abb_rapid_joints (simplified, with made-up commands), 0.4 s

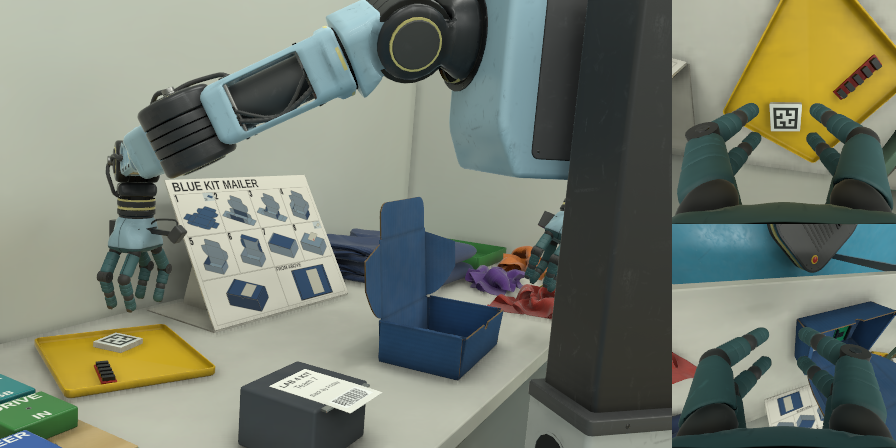R joints 39 62 -60 101 89 -66 -103, 428 -221 123, -3 43 -90, -66 67 34, 30, tips 19 -23 131, 19 23 131, -19 23 131, -19 -23 131. L joints 22 60 -24 70 64 -82 -44, 443 523 92, -1 -1 -100, -79 62 0, 52, tips 19 34 131, 19 -34 131, -19 -35 131, -19 35 131. Torso joints 791. Base. Camera -676 522 392, 95 -28 -15, -27 -96 6
T_ROB_R: MoveAbsJ [39.5,62.3,-59.7,101.2,89.4,-66.3,-103.5], v10, fine, tool0;
T_ROB_R: g_MoveTo 30.0;
T_ROB_R: Set_thumb [18.6,-23.2,130.9];
T_ROB_R: Set_index [18.6,23.0,130.7];
T_ROB_R: Set_middle [-18.6,23.0,130.8];
T_ROB_R: Set_ring [-18.6,-22.7,131.2];
T_ROB_L: MoveAbsJ [21.6,59.8,-23.9,69.8,63.9,-81.5,-44.4], v10, fine, tool0;
T_ROB_L: g_MoveTo 52.1;
T_ROB_L: Set_thumb [18.9,34.3,130.9];
T_ROB_L: Set_index [18.6,-34.0,130.9];
T_ROB_L: Set_middle [-18.6,-34.6,131.0];
T_ROB_L: Set_ring [-18.6,34.6,131.2];
Set_torso [791.2];
Set_base [0.0,0.0,0.0];

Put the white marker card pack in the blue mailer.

T_ROB_R: MoveAbsJ [39.4,62.4,-59.7,101.3,89.5,-66.3,-103.5], v10, fine, tool0;
T_ROB_R: g_MoveTo 30.3;
T_ROB_R: Set_thumb [18.7,-23.4,131.0];
T_ROB_R: Set_index [18.6,23.3,130.8];
T_ROB_R: Set_middle [-18.6,23.4,130.9];
T_ROB_R: Set_ring [-18.6,-23.0,131.3];
T_ROB_L: MoveAbsJ [29.9,55.7,-26.0,57.6,60.4,-81.5,-51.5], v150, fine, tool0;
T_ROB_L: g_MoveTo 52.5;
T_ROB_L: Set_thumb [18.9,34.5,131.2];
T_ROB_L: Set_index [18.6,-34.3,131.3];
T_ROB_L: Set_middle [-18.6,-34.9,131.1];
T_ROB_L: Set_ring [-18.6,34.9,131.3];
Set_base [0.0,0.1,0.0];
